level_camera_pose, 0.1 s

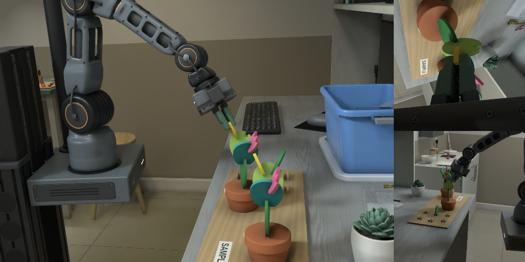R 64 283 1038, 44 86 -27, 89 -38 25, 6. Base. Camera 498, -1 28 96, 100 5 0
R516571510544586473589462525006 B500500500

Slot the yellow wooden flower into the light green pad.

R517572509543585469590463523000
